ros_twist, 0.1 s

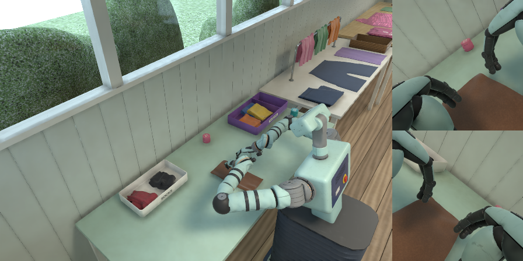R 490 1 82, 6 25 -97, 99 11 8, 54, tips 12 6 104, 18 73 106, 3 73 105. L 493 98 82, 6 -25 -97, -99 11 -9, 54, tips 12 -6 105, 18 -73 105, 3 -73 105. Base. Camera -154 1128 1267, 53 -60 -59, -77 -64 -5

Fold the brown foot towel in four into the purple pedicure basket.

right_twist: {linear: {x: 0.003, y: 0.016, z: -0.035}, angular: {x: 0.00, y: 0.00, z: 0.00}}
right_gripper: {position: 0.055}
right_thumb: {thumb_x: 0.000, thumb_y: 0.000, thumb_z: 0.000}
right_index: {index_x: 0.000, index_y: 0.000, index_z: 0.000}
right_middle: {middle_x: 0.000, middle_y: 0.000, middle_z: 0.000}
left_twist: {linear: {x: -0.003, y: 0.014, z: -0.035}, angular: {x: 0.00, y: 0.00, z: 0.00}}
left_gripper: {position: 0.054}
left_thumb: {thumb_x: 0.000, thumb_y: 0.000, thumb_z: 0.000}
left_index: {index_x: 0.000, index_y: 0.000, index_z: 0.000}
left_middle: {middle_x: 0.000, middle_y: 0.000, middle_z: 0.000}
cmd_vel: {linear: {x: 0.000, y: 0.000}, angular: {z: 0.00}}
